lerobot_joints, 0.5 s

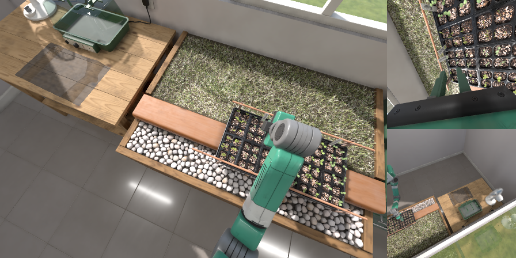R joints 52 29 -42 103 23 -93 90, 559 -160 182, 51 -1 -86, -86 1 -51, 25. Torso joints 238. Base. Camera 252 20 725, 34 13 -93, 37 -93 0
{"j1.pos": 51.8, "j2.pos": 28.9, "j3.pos": -41.8, "j4.pos": 103.3, "j5.pos": 22.7, "j6.pos": -93.2, "j7.pos": 89.9, "grip.pos": 22, "t1.pos": 237.5, "forward.pos": 0.0, "left.pos": 0.0, "turn_left.pos": 0.0}

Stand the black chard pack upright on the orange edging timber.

{"j1.pos": 51.8, "j2.pos": 28.9, "j3.pos": -41.8, "j4.pos": 103.4, "j5.pos": 22.7, "j6.pos": -93.2, "j7.pos": 89.9, "grip.pos": 22, "t1.pos": 237.5, "forward.pos": -0.4, "left.pos": -67.4, "turn_left.pos": 0.0}
